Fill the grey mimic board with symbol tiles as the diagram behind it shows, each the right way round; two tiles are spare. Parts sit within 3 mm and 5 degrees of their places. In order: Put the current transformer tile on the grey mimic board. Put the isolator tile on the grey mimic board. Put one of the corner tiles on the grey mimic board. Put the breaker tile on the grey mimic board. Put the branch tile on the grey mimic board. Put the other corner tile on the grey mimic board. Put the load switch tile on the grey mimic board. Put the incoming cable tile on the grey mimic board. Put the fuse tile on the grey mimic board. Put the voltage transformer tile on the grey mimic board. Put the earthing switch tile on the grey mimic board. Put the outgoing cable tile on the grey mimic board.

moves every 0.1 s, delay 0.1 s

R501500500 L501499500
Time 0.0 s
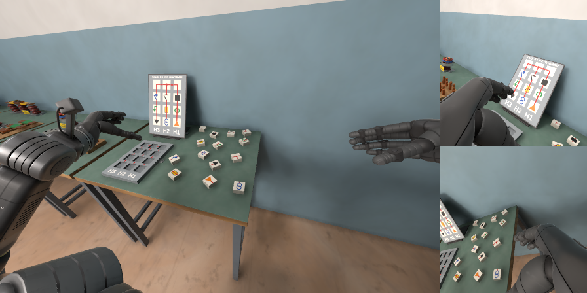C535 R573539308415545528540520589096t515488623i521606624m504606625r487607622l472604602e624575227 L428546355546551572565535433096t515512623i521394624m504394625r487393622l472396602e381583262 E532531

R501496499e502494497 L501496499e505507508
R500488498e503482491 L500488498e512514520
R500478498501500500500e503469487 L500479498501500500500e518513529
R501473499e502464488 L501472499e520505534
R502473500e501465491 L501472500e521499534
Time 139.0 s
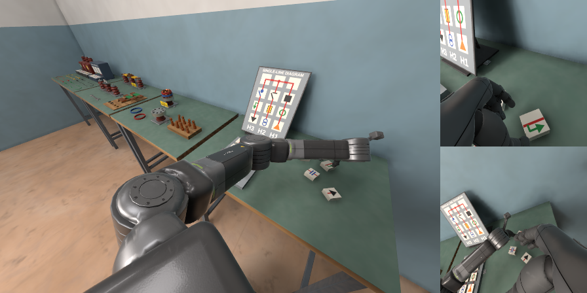C540 R606539277435545561574520564096t515488623i521606624m504606625r487607622l472604602e615567174 L622617367541591512528500404037t515489624i515417625m506456574r490460566l478461559e530573334 E557539

L515518504
L510518503
L505514502
L501509501
L499504500
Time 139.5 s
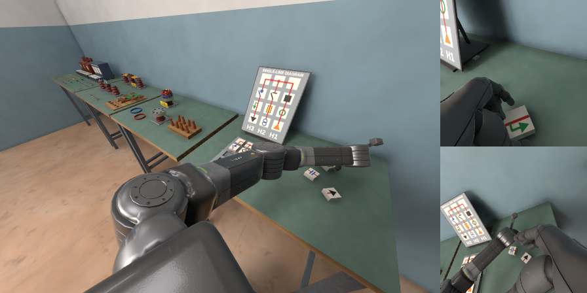C540 R606539277435545561574520564096t515488623i521606624m504606625r487607622l472604602e615567174 L627625368541591512528500404039t515491624i515416625m506456574r490460566l478461559e535574327 E557539

hold
L499499500
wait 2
Lt500493500i500506500
L499499500t500487500i500511500
L499500500t500487500i500512500
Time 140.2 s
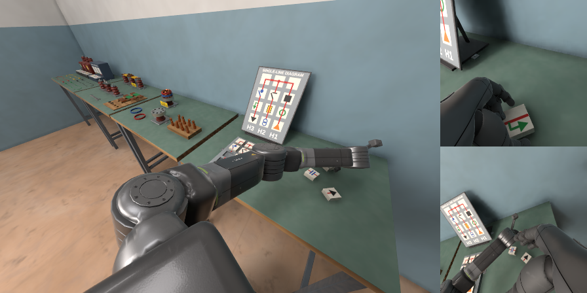C540 R606539277435545561574520564096t515488623i521606624m504606625r487607622l472604602e615567174 L627626368541591512528500404031t515485625i515421625m506456574r490460566l478461559e536575327 E557539

L499500500t500490500i500511500
Lt501499499i501504499
L499498500t501492498i502510498m500500498r500500497l501500498
L499492500t501485496i502517496m500500497
L499483500t501482496m500500497r500500497l501499497
L497474500500501500500t501481496i502519496m500500497r500500497
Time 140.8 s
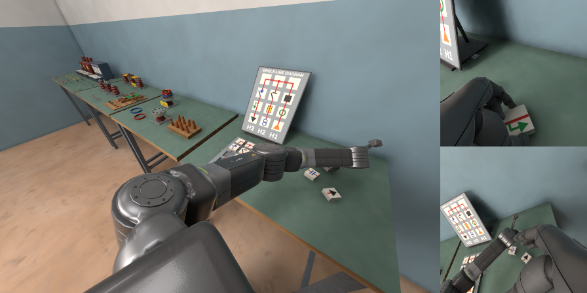C540 R606539277435545561574520564096t515488623i521606624m504606625r487607622l472604602e615567174 L627624368541591512528500404024t515480624i515427625m506456572r490460564l479461557e536574327 E557539

L493469501500503500500m500500497r500500497l500500498e491488516
L487471503500507499500m500500497r500500497l500500498
L480477505501511498500m500500497r500500497l500500498
L472489506501515498500
L467495507500519498500m500500497r500499497l500499498
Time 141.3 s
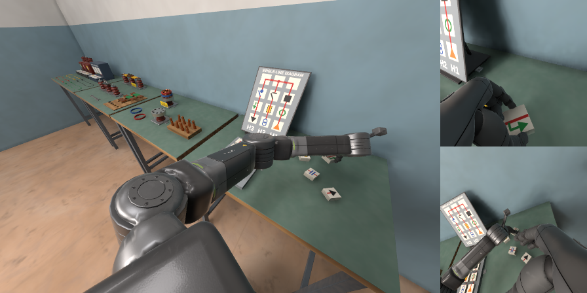C540 R606539277435545561574520564096t515488623i521606624m504606625r487607622l472604602e615567174 L622612369543590508517501402024t515480624i515427625m506456567r490460560l479460554e523572341 E557539

L465499508500520498500
L465499508500521497500
L465499507500521497500m500499498r499499499l500499499e445499523
L465498507500521497500e446496519
L465499506500521498500e448493515
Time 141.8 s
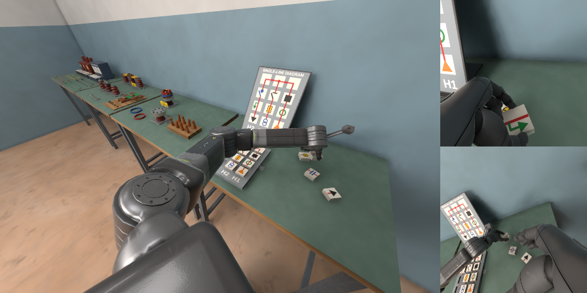C540 R606539277435545561574520564096t515488623i521606624m504606625r487607622l472604602e615567173 L605611372547588493483501402024t515480624i515427625m506456564r490458557l478459552e496573353 E557539

L465499507500522498500r500499499l500500499
L466499507500522498500
L467499507499521498500
L466499507499521499500
L466499507500521499500
